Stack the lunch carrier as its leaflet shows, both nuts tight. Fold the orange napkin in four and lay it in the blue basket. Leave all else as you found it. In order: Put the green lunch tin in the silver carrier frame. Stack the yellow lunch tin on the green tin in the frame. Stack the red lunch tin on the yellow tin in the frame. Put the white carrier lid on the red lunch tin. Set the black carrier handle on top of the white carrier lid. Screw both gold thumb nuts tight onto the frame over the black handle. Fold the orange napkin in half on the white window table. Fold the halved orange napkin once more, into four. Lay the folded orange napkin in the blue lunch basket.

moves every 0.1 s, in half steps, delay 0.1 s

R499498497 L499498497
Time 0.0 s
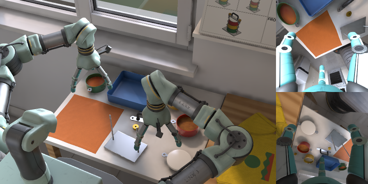C545 R502751447500600500410500543142t500418647i571541647m429541647e553708401 L440748515500600500590500457142t500582647i571459647m429459647e376696485

R518498491
R545498480
R577496466
R597496456
R608496452
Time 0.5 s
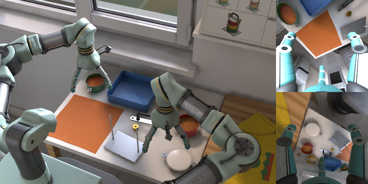C545 R514751442500600500410500543142t500418647i571541647m429541647e559708391 L440748515500600500590500457142t500582647i571459647m429459647e376696485

R612496452
R608496452
R602496456
R574496467
R540498482
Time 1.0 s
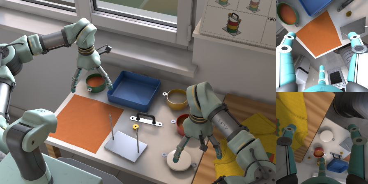C545 R538751432499600500410499543142t500418647i571541647m429541647e567707370 L440748514500600500590500457142t500582647i571459647m429459647e376696485

hold
hold
hold
hold
hold
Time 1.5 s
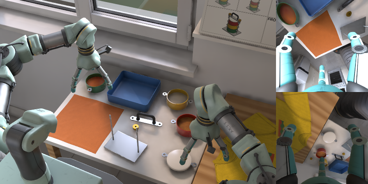C545 R539751431500600500410500543142t500418647i571541647m429541647e567707368 L440748515500600500590500457142t500582647i571459647m429459647e376696485

hold
R496494498
hold
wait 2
B501501501
B507504505
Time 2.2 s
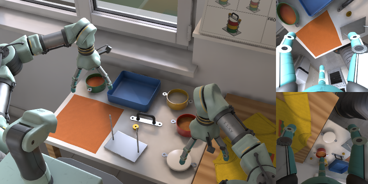C545 R539751431500600500410500543142t500418647i571541647m429541647e567707369 L440748515500600500590500457142t500582647i571459647m429459647e376696485

R496498498 B519509511
B530514518
B539519524
B544522527
B544523527
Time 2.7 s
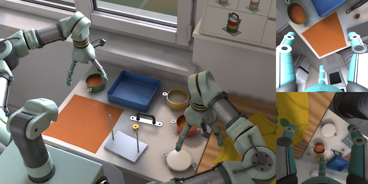C545 R535751454500600500407500537142t500418647i571541647m429541647e565707398 L431748531500600500593500463142t500582647i571459647m429459647e368696500

B540520525
B532516520
B521511514
B509505506
hold
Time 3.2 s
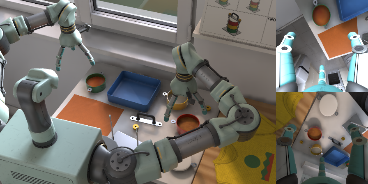C545 R526751482500600499405500530142t500418647i571541647m429541647e563707422 L417748551500600500595500470142t500582647i571459647m429459647e357696512

hold
hold
hold
hold
hold
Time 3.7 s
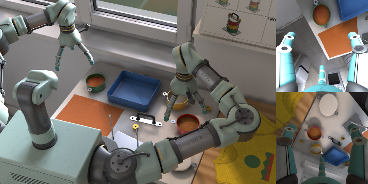C545 R527751480500600500405500530142t500418647i571541647m429541647e563707422 L418748549500600500595500470142t500582647i571459647m429459647e358696512

hold
hold
hold
hold
hold
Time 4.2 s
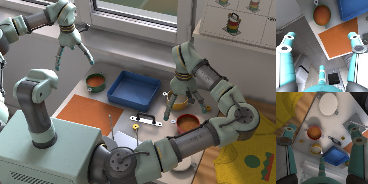C545 R527751480500600500405500530142t500418647i571541647m429541647e563707422 L418748550500600500595500470142t500582647i571459647m429459647e358696512

L506516505500516500500t500497500i497502500m503502500
L514534511500532500500t500488500i490506500m510506500
L519546516500544500500t500488500i490506500m510506500
L521548517500546500500t500490500i490505500m510505500
L521548517500546500500t500494500i497502500m503502500
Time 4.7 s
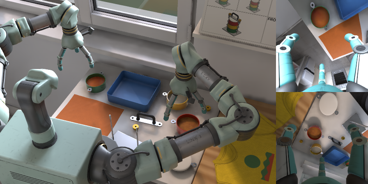C545 R527751481500600500405500530142t500418647i571541647m429541647e563707422 L420754552500600500587500452125t500570647i561465647m439465647e362699514

L521548517501544498500t500495500i496502500m504502500
L521548517501544498500t500500501
L521546517501544498500t500495502i484509501m516509501
L521548517500546500500t500499500i498501500m502501500
L521548517502546501500t500495499i493504500m507504500
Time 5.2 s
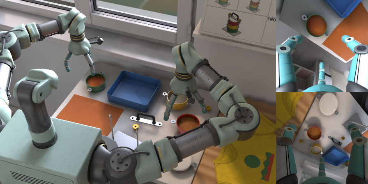C545 R527751481500600500405500530142t500418647i571541647m429541647e563707422 L426766557500600500565500424105t500564648i551471648m449471648e369705515

L521548517500546500500t500501498i506497499m494497499
L521546517501546498500
L521548517501544498500
L520548519503544499500
L520548519502546501500
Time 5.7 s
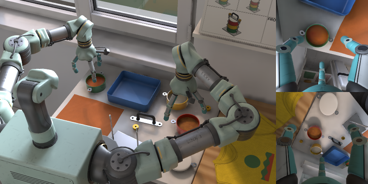C545 R527751481500600500405500530142t500418647i571541647m429541647e563707422 L431777561500600500533500406111t500564646i555469647m445469647e377712516

L519544516500544500500
L514530509500530500500
hold
hold
hold
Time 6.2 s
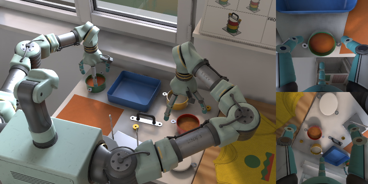C545 R527751481500600500405500530142t500418647i571541647m429541647e563707422 L435785564500600500510500400112t500564646i555468647m445468647e383716516

hold
hold
L496496498
L495494496
hold
L495496496
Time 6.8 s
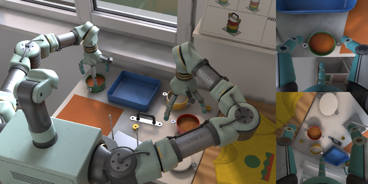C545 R527751481500600500405500530142t500418647i571541647m429541647e563707422 L434784564500600500510500400112t500564646i555468647m445468647e382716516

hold
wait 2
L494518499500496500500
L493536501500492500500
L493548501500492500500
L496544500
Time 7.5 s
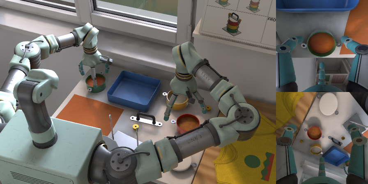C545 R527751480500600500405500530142t500418647i571541647m429541647e563707422 L434788564500600500512500401112t500564646i555468647m445468647e382718516

L496538498501498498500
L497528496
L497516496
hold
hold
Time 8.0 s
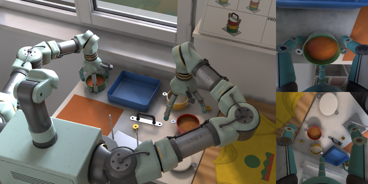C545 R527751481500600500405500530142t500418647i571541647m429541647e563707422 L433796564500600500514500401112t500564646i555468647m445468647e382723516

hold
Lt500491500i496502500m504502500
hold
Lt500493500i496502500m504502500
Lt500499500i496502500m504502500
Lt500501500i496502500m504502500
Lt500501500i496503500m504503500
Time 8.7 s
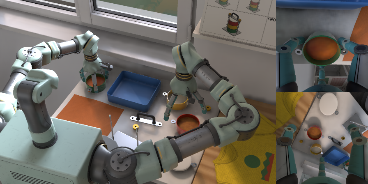C545 R527751481500600500405500530142t500418647i571541647m429541647e563707422 L433796564500600500514500401099t500556646i550471647m450471647e382723516

Lt500498500i496503500m504503500
Lt500497500i496503500m504503500
Lt500496500i500499500m505502500
L497498496t500501500i499500500m501500500
Lt500495500i490505500m509505500
Lt500488499i481511498m517510498
Lt500482498i476514496m524513496
hold
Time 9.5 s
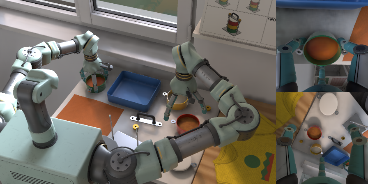C545 R527751481500600500405500530142t500418647i571541647m429541647e563707422 L433796564500600500514500401090t500554646i546474647m454475647e382723516

L497482496i477512496
L499452493
L504422478500494500500
L513404455500482500500
L521410430500472500500
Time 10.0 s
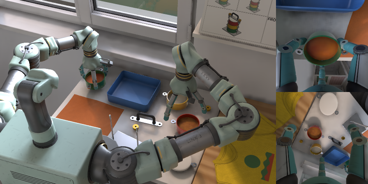C545 R527751481500600500405500530142t500418647i571541647m429541647e563707422 L434786561500600500518500402090t500553646i546474647m455475647e380716516

L527420413500464500500e477460498
L528434402500460500500
L530438397498458499500
L530440397498456499500
L533440396498456499500
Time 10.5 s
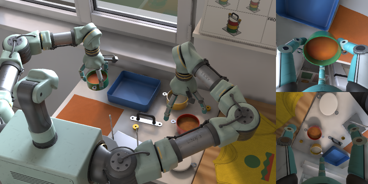C545 R527751481500600500405500530142t500418647i571541647m429541647e563707422 L441771542500600500544500410090t500553646i546474647m455475647e375709516

L533442396500458500500
L531442395500458500500
L530440397498458499500
L530442397498456499500
L532442398498458499500
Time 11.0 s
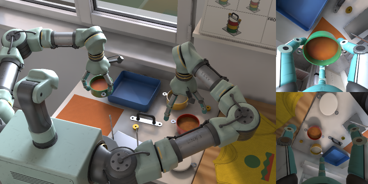C545 R527751480500600500405500530142t500418647i571541647m429541647e563707422 L448758518500600501572500430090t500553646i546474647m455475647e377702515

L531444395497458501500e548484492
L532450393497458501500
L533462391500456500500
L534480390500456500500
L533498387500458500500
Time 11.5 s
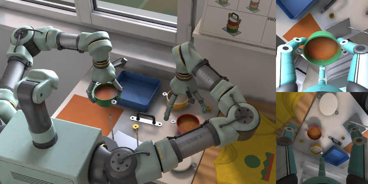C545 R527751481500600500405500530142t500418647i571541647m429541647e563707422 L457748492500600501592500461090t500553646i546474647m455475647e390697512

L532512389498460499500
L532520393498460499500
L529522403498462499500
L526520415500466500500e574538480
L517512437500476500500e554530484
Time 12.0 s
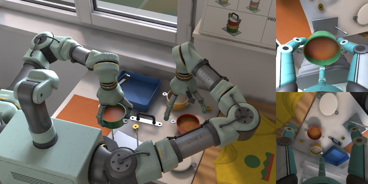C545 R527751481500600500405500530142t500418647i571541647m429541647e563707422 L464752468500600500600500490090t500553646i546474647m455475647e408704508

L508506466e529518492
L499500488
hold
hold
hold
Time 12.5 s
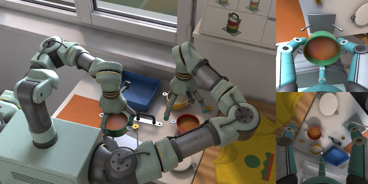C545 R527751481500600500405500530142t500418647i571541647m429541647e563707422 L465754464500600500600500496090t500553646i546474647m455475647e412706507

L513500520
L525506541500498500500
L528518552
L523526544
L514534527500500500500
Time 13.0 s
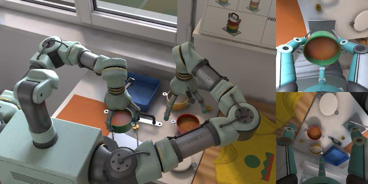C545 R527751481500600500405500530142t500418647i571541647m429541647e563707422 L470757472499600500600501497090t500553646i546474647m455475647e411707508

L505534512
L499524502
hold
hold
Lt500484499i476511496
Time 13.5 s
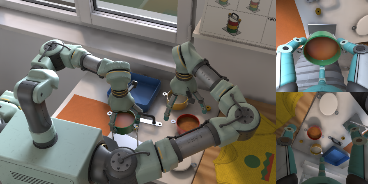C545 R527751481500600500405500530142t500418647i571541647m429541647e563707422 L471762474499600500600500497090t500553646i546474647m455475647e411710508

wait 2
L498500499
L498504499
L496508498
L496508498
L496508498
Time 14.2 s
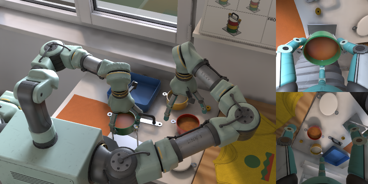C545 R527751481500600500405500530142t500418647i571541647m429541647e563707422 L471764474499600500600500497090t500553647i546474647m455475647e411711508

L498506499
L499504497
hold
hold
L496496498i477512496m524511496
hold
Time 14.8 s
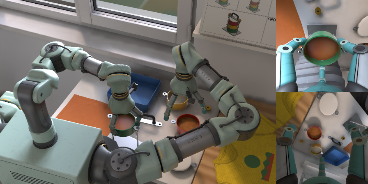C545 R527751481500600500405500530142t500418647i571541647m429541647e563707422 L471765474499600500600501497090t500553647i546474647m455474647e411712508

L496500498
L498522499
L498548499
L498568499
Re499500502 L496574498e502560501
L496574498e501564498
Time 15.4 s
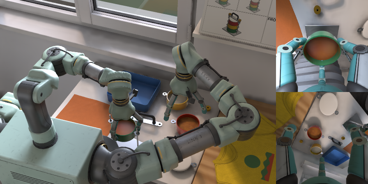C545 R527751481500600500405500530142t500418647i571541647m429541647e563707422 L472775474499600500600501497090t500553647i546474647m455474647e411717509

L496572498e502558496
L496564498
L496556498
L498544499
L498532499
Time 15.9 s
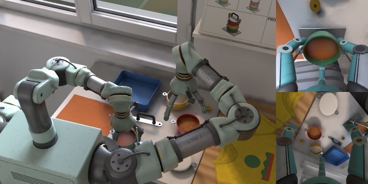C545 R527751481500600500405500530142t500418647i571541647m429541647e563707422 L471791474499600500600501497090t500553647i546474647m455474647e411731508

L498518499
hold
hold
hold
Rt500508500i493496500m507496500 Lt500492500i488506499m512506499
Rt500512500i490494500m510494500 Lt500499500i500500501m500500501
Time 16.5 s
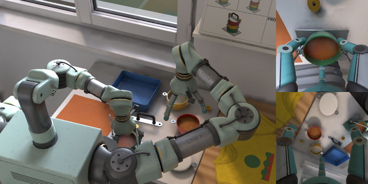C545 R527751481500600500405500530142t500420647i569540647m431540647e563707422 L471794474500600500600500497090t500553647i546474647m455474647e410733508

Rt500511500i490494500m510494500 Lt500501500i501499500m499499500
Rt500508499i491495499m509495499 Lt500503500i502499500m498499500
Rt500506500i497498500m503498500 Lt500504500i503499500m497498500
Rt500505500i497498500m503498500 L496498498t500508500i506496500m493496500
Rt500501501i491495501m509495501 Lt500508500i507496500m492496500
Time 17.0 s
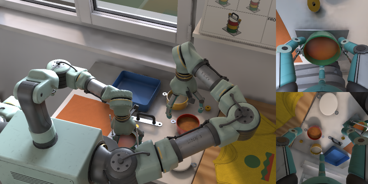C545 R527751481500600500405500530116t500434647i557533647m443533647e563707422 L471794474500600500600500497098t500557647i550472647m452472647e410733508

Rt500498500i498499500m502499500
Rt500502500i495497500m505497500
Rt500502499i503502499m497502499 Li501499500
hold
hold
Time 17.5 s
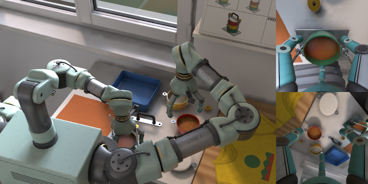C545 R527751481500600500405500530108t500437647i553530647m447530647e563707422 L471794474500600500600500497112t500564647i556468647m445468647e410733508

R498510508500498500500 L498480499
R498532526500492500500 L498450499
R498558546500486500500 L491418509
R497574561500482500500 L481400524
R497584570501480498500 L465408550
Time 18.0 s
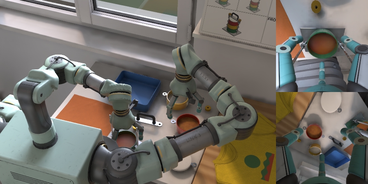C545 R527760488500600499403500523111t500436646i555532646m445532646e561711428 L470782476500600500600500497112t500564647i556468647m445468647e409724510

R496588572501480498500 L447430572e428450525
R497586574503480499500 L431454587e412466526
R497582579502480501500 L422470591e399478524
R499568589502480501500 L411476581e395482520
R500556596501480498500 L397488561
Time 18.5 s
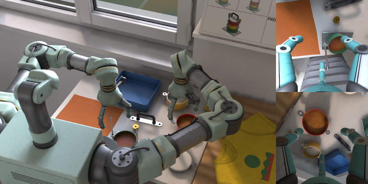C545 R527780506499600499400499507111t500436646i555532646m445532646e554721441 L455771494500600500600500497112t500564647i556468647m445468647e389715515

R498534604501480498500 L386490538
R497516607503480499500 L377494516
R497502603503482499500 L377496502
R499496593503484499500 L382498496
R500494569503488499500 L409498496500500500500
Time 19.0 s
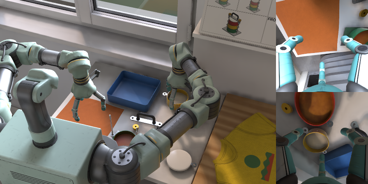C545 R527785530500600499400500492111t500436646i555532646m445532646e539722460 L429770499500600500600500497112t500564647i556468647m445468647e361714516

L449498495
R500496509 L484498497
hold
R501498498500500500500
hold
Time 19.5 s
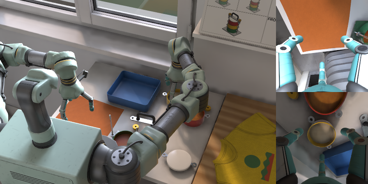C545 R527785535500600500401500489111t500436646i555532646m445532646e534722464 L422770499500600500600500497112t500564647i556468647m445468647e354714514

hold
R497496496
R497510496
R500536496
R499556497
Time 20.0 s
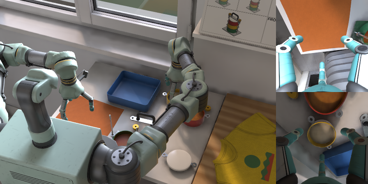C545 R527787535500600500401500489111t500436646i555532646m445532646e534723464 L422770499500600500600500497112t500564647i556468647m445468647e354714514

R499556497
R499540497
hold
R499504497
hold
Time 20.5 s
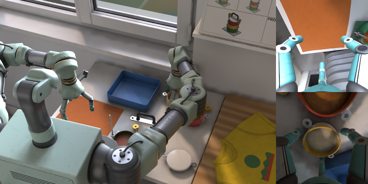C545 R527796535500600500401500489111t500436646i555532646m445532646e533728464 L422771499500600500600500497112t500564647i556468647m445468647e354714514

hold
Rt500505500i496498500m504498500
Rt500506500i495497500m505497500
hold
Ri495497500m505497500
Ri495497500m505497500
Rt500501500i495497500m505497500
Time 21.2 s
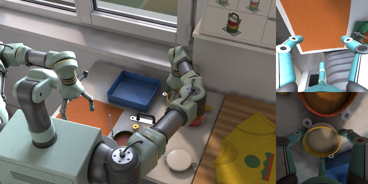C545 R527796535500600500401500489100t500442646i550529646m450529646e533728465 L422770499500600500600500497112t500564647i556468647m445468647e354714514

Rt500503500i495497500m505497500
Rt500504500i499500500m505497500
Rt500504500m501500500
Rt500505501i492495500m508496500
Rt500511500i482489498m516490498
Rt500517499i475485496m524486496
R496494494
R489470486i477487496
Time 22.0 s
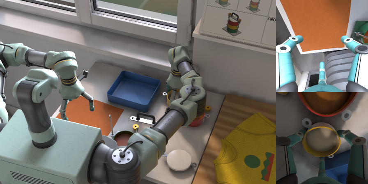C545 R527796535500600500401500489089t500445647i545525647m456525647e533728464 L422770499500600500600500497112t500564647i556468647m445468647e354714514

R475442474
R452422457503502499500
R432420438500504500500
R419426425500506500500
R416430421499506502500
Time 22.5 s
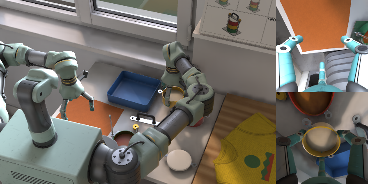C545 R518783526500600500400500491089t500445647i545525647m456525647e541720458 L422770499500600500600500497112t500564647i556468647m445468647e354714514

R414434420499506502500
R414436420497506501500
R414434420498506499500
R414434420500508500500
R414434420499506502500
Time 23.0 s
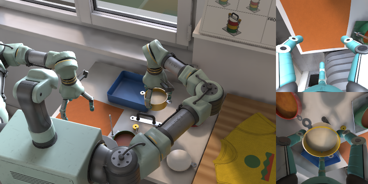C545 R499769509501600500400501496089t500445647i545525647m456525647e544714455 L422771499500600500600500497112t500564647i556468647m445468647e354714514

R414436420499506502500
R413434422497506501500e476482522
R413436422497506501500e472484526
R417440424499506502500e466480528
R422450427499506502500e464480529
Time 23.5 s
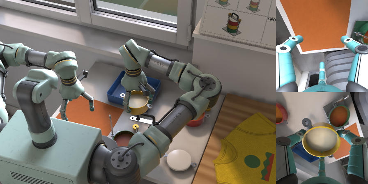C545 R479755491500600500400500501089t500445647i545525647m456525647e539708459 L422771499500600500600500497112t500564647i556468647m445468647e354714514

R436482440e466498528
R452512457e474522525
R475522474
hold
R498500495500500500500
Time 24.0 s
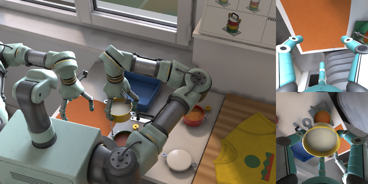C545 R468753481500600500400500503089t500445647i545525647m456525647e534710464 L422770499500600500600500497112t500564647i556468647m445468647e354714514

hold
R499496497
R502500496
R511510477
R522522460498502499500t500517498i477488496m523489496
